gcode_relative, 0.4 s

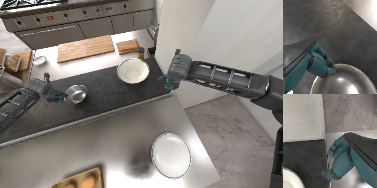R 558 -134 321, 41 49 -77, -11 -81 -57, 44, tips 15 17 124, 21 76 125, 4 76 125, -12 76 122. L 528 530 182, 31 -31 -90, 18 -91 38, 0, tips 15 -37 125, 21 -51 126, 4 -52 126, -13 -56 121. Base. Head 0 63. Camera 223 0 813, 45 0 -89, 0 -100 0

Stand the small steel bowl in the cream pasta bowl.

T2 G91 G1 X0.4 Y-0.2 Z10.6 A0.0 B0.0 C0.0 S0.0
T2 M100 (thumb) 3.0 -25.3 -14.0
T2 M100 (index) -1.7 17.0 -8.0
T2 M100 (middle) 0.0 5.4 -4.8
T2 M100 (ring) 0.5 6.5 -1.6
